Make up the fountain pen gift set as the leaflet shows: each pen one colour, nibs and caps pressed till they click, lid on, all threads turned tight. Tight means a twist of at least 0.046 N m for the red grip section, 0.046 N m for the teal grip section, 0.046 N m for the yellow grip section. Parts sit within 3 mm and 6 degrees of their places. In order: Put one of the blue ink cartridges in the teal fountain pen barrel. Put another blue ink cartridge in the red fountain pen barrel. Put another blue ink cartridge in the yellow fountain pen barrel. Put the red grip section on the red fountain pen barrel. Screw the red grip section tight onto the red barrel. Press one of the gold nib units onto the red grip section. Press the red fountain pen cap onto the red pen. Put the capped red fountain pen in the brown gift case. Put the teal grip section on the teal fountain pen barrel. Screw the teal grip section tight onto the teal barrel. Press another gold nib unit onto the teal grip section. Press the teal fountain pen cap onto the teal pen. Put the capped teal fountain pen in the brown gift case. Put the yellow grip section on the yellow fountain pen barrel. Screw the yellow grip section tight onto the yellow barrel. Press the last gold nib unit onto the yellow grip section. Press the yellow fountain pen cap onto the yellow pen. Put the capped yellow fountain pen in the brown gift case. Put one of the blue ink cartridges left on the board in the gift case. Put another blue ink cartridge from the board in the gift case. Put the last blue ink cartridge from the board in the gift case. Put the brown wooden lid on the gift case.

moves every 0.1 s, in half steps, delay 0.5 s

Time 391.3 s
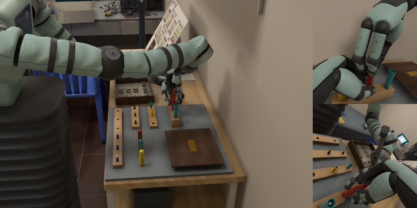C530 R512643518499600500444500583008t513529604i520549605m505550605e465595464 L512654519507557418400500491010t513473604i520450605m506449605e418640584

R494496500502604499500t501507498i499496499m499495498e486520444 Lt501493498i499503498m500504498
R497498503502602499500 Lt501495499i499503499
R497498503502602499500t501508497i499495498m500494497
R497496503502602499500i499495498m500495498
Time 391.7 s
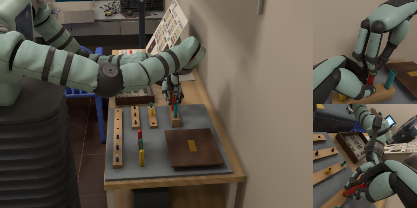C530 R512643518500600498487502599004t513532604i520547605m506549605e463604444 L512654519507557418400500491009t513473604i520452606m505451606e418640583

R498496501502602499500
R498496501502604499500
R498496501499604498500
R498496501497604500500
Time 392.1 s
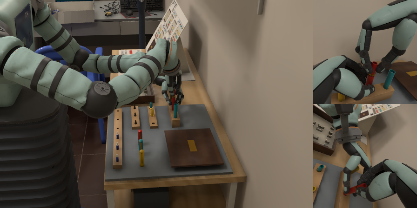C530 R511643518499600499561501579002t513533604i520547605m505548605e461607436 L512654519507558419400500491007t513471604i520452605m506451605e418640583

R497496503497604500500 Lt500493498i499504499m500505498
R496496501496596498500 Lt500492497i499505498
R494496500496558498500
hold
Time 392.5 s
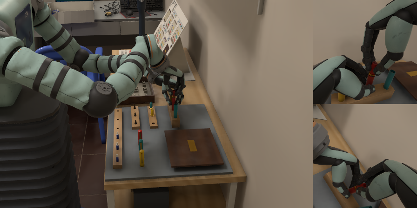C530 R511643518499600501599501512002t513533604i520547605m505548605e460611448 L512654519507558419400500491007t513471604i520452605m505451605e418640583

hold
Lm499505498
R497496500500500500500
R497496500
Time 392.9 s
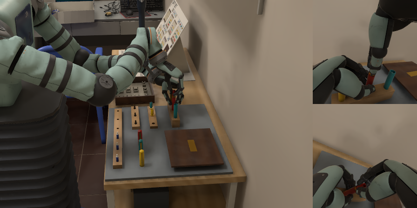C530 R511643518499600501582501443002t513533604i520547605m505547605e456613467 L512654519507557418400500491007t513471604i520452605m506451605e418640583

R497496500500498500500t500504499i500498499m500498499 Lt500496499i500502499m500503499
R497498497500492500500t500501500i500499500m500499500 L497498500t501500500i500500501m501500500
R497496497500468500500t500499500i500501500m500501500 Lt500501500i500499500m500499500
R497496497500430500500t500499500i500502500m500502500 Lt500502500i500498500m500498500
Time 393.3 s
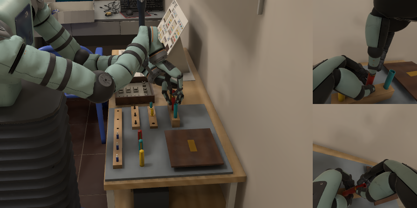C530 R511643518500600500580500440002t513533604i520547605m505547605e456613468 L512654519507557419400500491007t513471604i520452605m506451605e418640583

R497498497500404500500t500498500i500503500m500503500 Lt500502500i500498499m500498500
R497498497501396502500t500497500i500503500m500503500 Lt500502500i500497500m500497500
R497496497501396502500t500497500i500503500m500504500
R497496497501396502500t500497500i500503500 Li500497500m500497500
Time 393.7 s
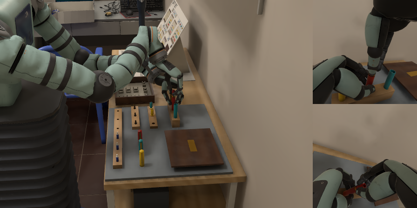C530 R511643518500600500584500446003t513532604i520547605m505548605e457613464 L512654519507557418400500491009t514472604i520451606m506450605e418640583

R497496497501396502500t500497500 Lt499501500
R499496498501396502500i500502500 Li500498500
R502496499501398502500
R502494499503398503500t500499500
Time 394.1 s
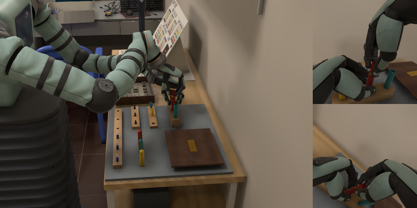C530 R511644518500600499599500513009t513529604i520550605m505551605e460610444 L511654519507557418400500491013t514474604i520449605m506448605e418640583

R500494500504396502500
R498496501503396500500
R498496501501400502500
R498494501500406500500
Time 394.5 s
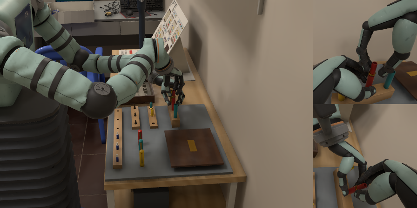C530 R511644518500600498560502580014t513526604i520553605m505553605e461606436 L511654519507557419400500491017t513475604i520446605m506445605e418640583

R497494503500422500500
R496496501498456501500
R494496500
hold
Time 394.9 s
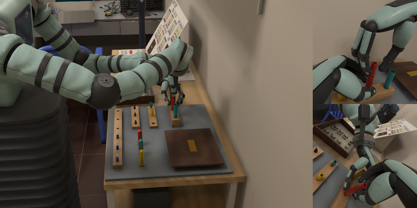C530 R512644517500600499485501599015t513526604i520553605m505553605e464601449 L512654519507558419400500491017t513475604i520446605m506445605e418640583

hold
hold
R496496498500502500500 Li500501500m499502500
R494496500500504500500t500504500i500496500m500496500 Lt500496501i500505500m499506500
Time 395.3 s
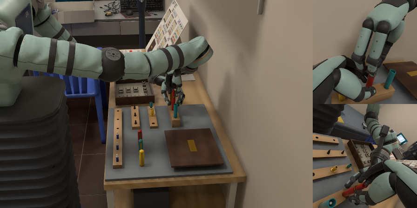C530 R512643518500600500442499582015t513526604i520553605m505553605e465594464 L512654519507557418400500491017t513475604i520446605m506445605e418640583

R494496500500506500500
R496498498500516500500 Lt500496500i500505500m500506500
R497498497500550497500t500504500i500496500m500496500 Lt500494500i500505500m500506500
R496496495500584497500t501500500i499500500m501500500 Lt500499500i500505500m500501500
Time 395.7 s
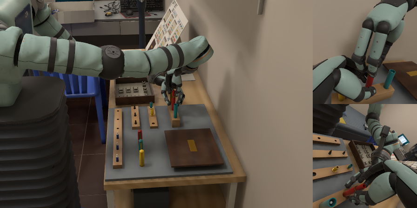C530 R512643518500600500442500582015t513526604i520553605m505553605e465594464 L512654519507557418400500491017t513475604i520446605m506445605e418640583

R495496494503600500500t501504499i499498500m500498500 Lt500497499i500501499m500502498
R495498497503604500500t501508497i499497498m500497498 Lt501493497i499502498m500504497
R496498501502602499500t501509497i499496498 Lt501488496i499503498m500506497
R497496503502602499500t501509497i499495498m500496498e492508470 Lt501488496i498505498m500507497
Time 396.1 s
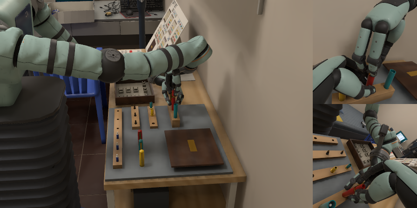C530 R512643518500600499453501588008t513529604i520550605m505549605e465598455 L512654519507557418400500491009t513473605i520451606m505451606e418640583

R497496503503602500500t501507498 L498496501
R496498501502602499500 Lt501492498i499504499m499505498
R497498500502604499500 Li500503499
R498496501502604499500t502507498
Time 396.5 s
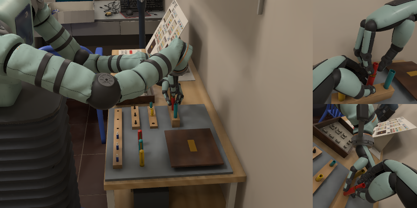C530 R511643517500600498527502596004t513532603i520548605m505547604e462603437 L511654519507558419400500491008t513472605i520452605m505451605e418640583

R498496501499602498500
R498496501497602500500
R498496501497604500500
R496496501497596500500
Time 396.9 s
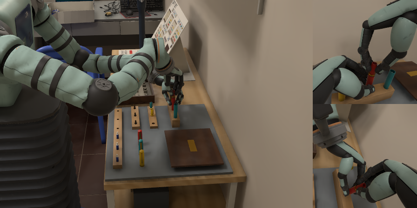C530 R511643518499600500587501549003t512532603i519548605m505547604e462606439 L512654519507557419400500491007t512471604i520452605m506451606e418640583

R494496500496558498500
R494498500496520498500
Rt502506498i500496499m500498499
Rt501504499m500499500
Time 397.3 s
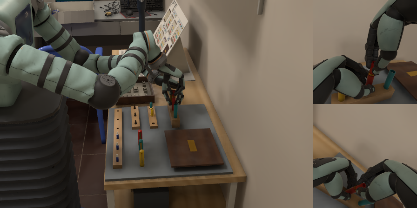C530 R511643518499600502596501472003t512532604i519548605m505547604e461609457 L512654519507557419400500491007t513471604i520452605m505451606e418640583

R497496497i500497499
hold
R497496500500496500500t501502499i499499499 Lt500496499i499502500m500503499
R496496498500492500500t500501500i499500500m500500499 Lt500499500i500501500m500501500
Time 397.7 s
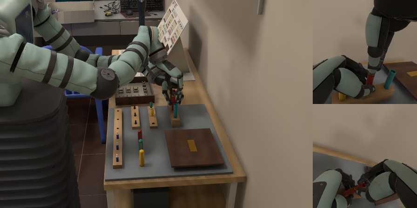C530 R511643518500600500580500440003t512532604i519548605m505547604e459610466 L512654519507557418400500491007t513471604i520452605m505451606e418640583

R497496497500468500500t500499500i500501500m500501500 Lt500501500i500499500m500499500
R499498496501430502500t500499500i500502500m500502500 Lt500502500i500498500m500498500
R499498496500404503500t500498500i500502500m500503500 Lt500502500i500497500m500497500
R496496495500396500500t500497500i500503500m500504500e514478406 Lt500503500i500497500m500497500
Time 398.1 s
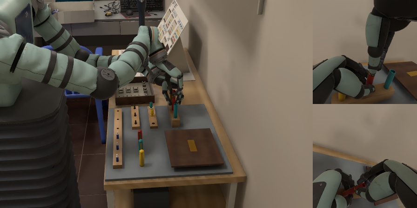C530 R511643518500600500580500440003t513532604i520548605m506547605e459610465 L512654519507557418400500491007t513471604i520452605m505451606e418640583

R497496497501396502500m500503500 Li500497500m500497500
R497496497501396502500t500498500m500502500 Li500497500m500497500
R499496498501396502500t500498500i500501500m500502500
R499496498501396502500t500498500m500502500
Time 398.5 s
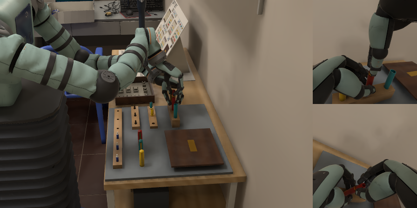C530 R511643518500600500597500474006t513530604i520550605m506548604e461609452 L512654519507557418400500491011t513473605i520450605m505449606e418640583

R500496497503398500500i500501501m500502501 Lm500500499
R502496499503398500500t500498501m500501501
R500496500501396502500
R498494501501396502500t500499500
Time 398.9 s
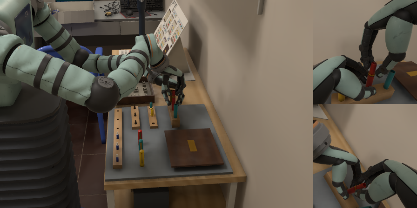C530 R511643518500600498586501551012t512528604i520552605m506552604e462604437 L511654519507557418400500491017t513476605i520446605m505446606e418640583

R498494501501400502500
R500496503501406502500
R498496501500422500500
R493496501498456501500
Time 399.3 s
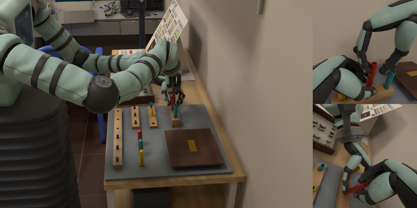C530 R511644517501600498525501597016t512525604i520553606m506554605e463602439 L512654519507558419400500491017t513476605i520446605m505445605e418640583

hold
hold
hold
R497496497
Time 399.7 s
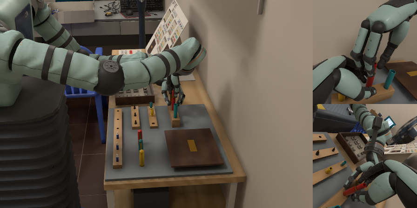C530 R512644518500600501453500588016t512525604i520553606m506554605e466595460 L512654519507557419400500491017t513476605i520446605m505445605e418640583

Ri500497499m500499500 Lt500498500i500502500m500501500
Rt500504500i500493499m500495500 Lt500494500i500506500m500505500
R494496500500504500500i500494500
R494496500500506500500i500496500m500495500 Lt500494500i500506500m500505500
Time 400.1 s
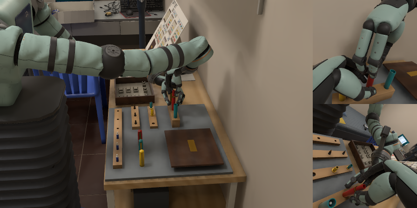C530 R511643518500600500442500582016t512525604i520553606m506554605e465593464 L511654519507557418400500491017t513476605i520446605m505445605e418640583

R495496497502508499500t500504500m500496500 Lt500499500m500505500
R497496497500538497500t500502500m500499500 Lt500497499i499502499m501500500
R497498497499576498500t501503499i499497499m500498499 Lt501493498i499504499m500501499
R496498495501598502500t501507498i499495499m499497498 Lt501488496i498505498m500503498
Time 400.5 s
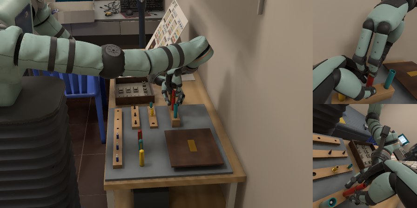C530 R512643518500600500443500582012t512526604i520549605m506551605e465593463 L512654519507557418400500491012t513473605i521449606m505448605e418640583

R495498497503604500500t501509496i499494498m499495497 Lt501487496i499507498m499505498
R496496498502602499500t501509497
R496496501502602499500t502509497m500495498e493502458 Lt502488496i499507497
R497496503502602499500
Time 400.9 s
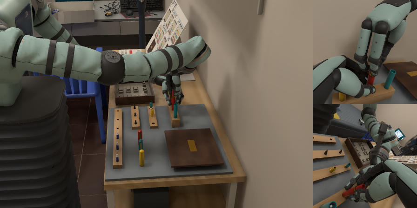C530 R512643518501600499463502593006t512529604i520547605m506548606e465599450 L512654519507557418400500491008t512472605i521451606m506450606e418640583

R497496503502602499500 Lt503488496
R497496500502602499500
R497496500502604499500
R498496501500604497500
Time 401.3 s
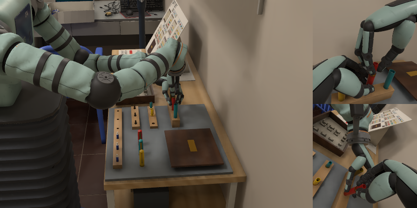C530 R511643517500600498539502592002t512531603i520545605m505547604e463601435 L511654519507557419400500491006t512470605i521451606m505450605e418640583

R498496501497604497500
R498496501497604500500
R498496501497602500500
R496496501496570498500
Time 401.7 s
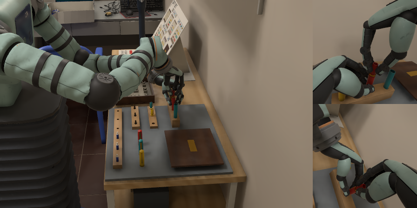C530 R511643518499600500593501537002t512531604i520545605m505547605e463602440 L511654519507558419400500491006t512470605i521451605m505451605e418640583

R494496500496528498500
hold
hold
hold
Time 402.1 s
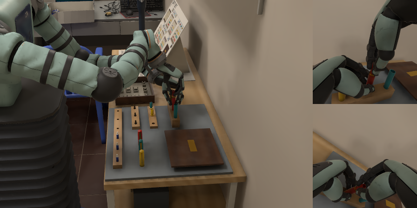C530 R511643518499600502591501459002t512531603i520545605m505547605e462604460 L512654519507557419400500491006t512470605i521451605m505451605e418640583

R497496500500494500500t501507498 Lt502489497
R497496500501482502500t501503499i499498499m500498499 Lt501495499i499503499m500502499
R497496497501448502500t500499500i500501500m500501500 Lt500501500i500499500m500499500
R499496496500416500500
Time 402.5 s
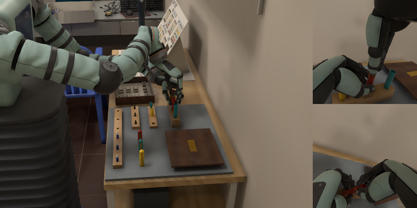C530 R511643518500600500580500440002t512531603i520545605m505547605e462605464 L511654519507557418400500491006t512470605i521451605m505451605e418640583

R498496494500400500500t500499500i500502500m500502500 Lt500501500i500498500m500498500
R496496495500396500500t500498500i500502500m500503500e505484414 Lt500502500i500498500m500497500
R497498497501396502500t500496500i500504500m500504500 Lt500504500i500496500m500495500
R499498498501396502500t500497500 Lt500504499i500496500
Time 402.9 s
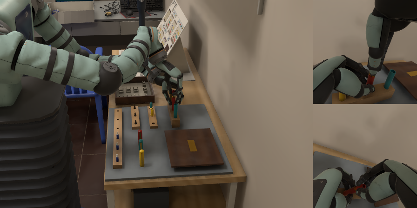C530 R511643518500600500587500450003t512531604i520545605m505547605e462605458 L512654519507557418400500491007t512471605i521451605m505451605e418640583

R499496498501398502500t500499500i500504500m500503500 Lm500498500
R500496497501398502500t501499500i500503500
R500496497501396502500i500503500m500502500 Li499500500
R502496499501396502500 Lt501500500i499500500
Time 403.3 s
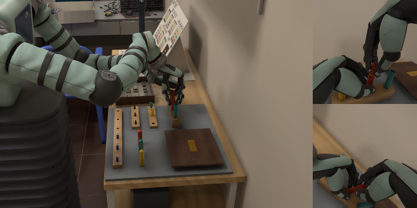C530 R511643518500600499597500524007t512529604i520548605m505549605e463602440 L512654519507557419400500491012t512473605i521449605m505448605e418640583

R501494502503398503500
R498494501503400503500t500499501
R498496501503402500500
R498496501500408500500
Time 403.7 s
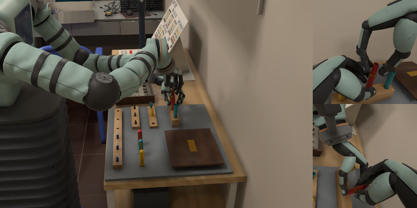C530 R511644517500600498552502586013t512527604i520552605m505553605e463600435 L512654519507557419400500491018t512476604i521445605m505445605e418640583

R496496501499438498500
R493496501499476498500
R495496497
hold
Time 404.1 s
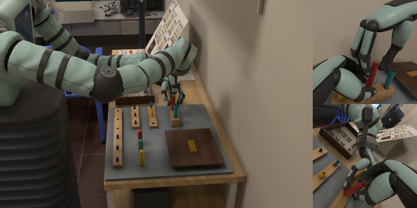C530 R512643517500600500476500597016t513525604i520553605m505554605e465597451 L512654519507558419400500491018t513476604i520445605m505445605e418640583

hold
hold
R494496500500502500500t500505500i500497501m500497501 L497496500t500497500i500504500m501503500
R493496498500504500500t500506500i500496501m500496501 Lt500496500i500505500m501504500
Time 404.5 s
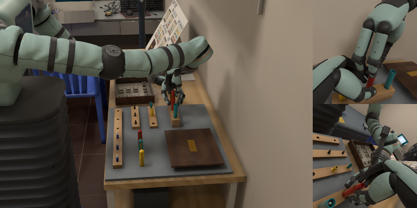C530 R511643518500600501442500582016t513525605i520553605m505554605e466593463 L512654519507557418400500491018t513476604i520445605m505445605e418640583

R495496497500506500500t500506500i500495500m500495500 Li500506500m500505500
R497498497500514500500t500502499i499498499m500499499 Lt500497500i500506500m500505500
R499498498500550500500t500506499i499496499m500497499 Lt500497500i500506500m500505500
R499496498500586500500t501509497i499494498m500496498 Lt500501500i500506500m500499500
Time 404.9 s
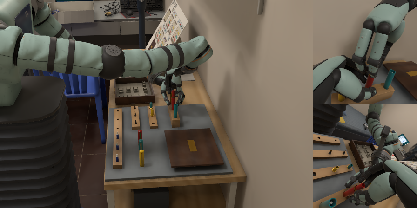C530 R512643518500600500443500582016t513525605i520553605m505554605e466593462 L512654519507557418400500491018t513476604i520445605m505445605e418640583

R496496495502600499500t501511496i499493498m500495498 Lt500498500i499502499m500502499
R495498497502602499500 Lt500494498i499504498m499504498
R494498500503602500500m500496499 Lt501489497i498505497m499506497
R496496501503602500500i498494498
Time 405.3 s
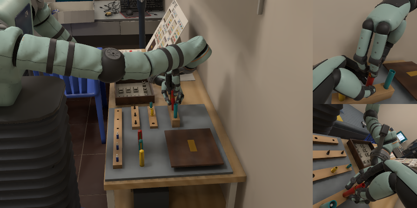C530 R512643518500600499453501588007t513531604i520550605m505549605e466597454 L511654519507557418400500491009t513473604i520451606m506450606e418640583

R497496503502602499500t503507498 Lt501492497
R497496503502602499500 Li499506498
R497496503502604499500
R498496501499604498500
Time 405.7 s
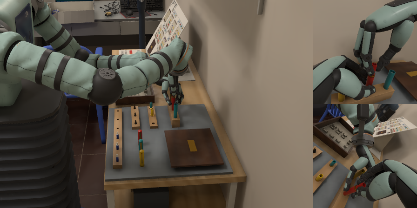C530 R511643517500600498526502596001t512534603i520548605m505547604e464599435 L512654519507558419400500491008t513472604i520453606m505450605e418640583

R498496501499604498500
R498496501499604498500t503509497
R497496500499604498500
R497496500497596500500
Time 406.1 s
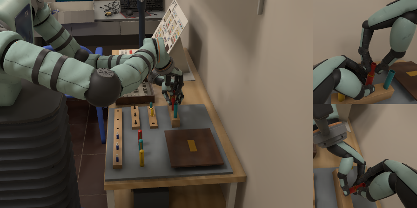C530 R511643518499600500587501550002t512533604i520548605m505547605e464598438 L512654519507557419400500491007t513471604i520453605m505451605e418640583

R497496500497558500500
R496496498497520500500
Rt503508498i499496499m500498499
Rt503506498m500499499
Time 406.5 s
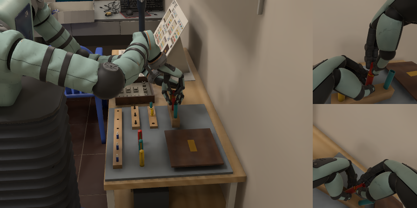C530 R511643518499600501596501472002t512533604i520547605m505546605e464600455 L512654519507558419400500491006t513471603i520453606m505451605e418640583

Ri500496499 L499496498
L497496500
hold
hold
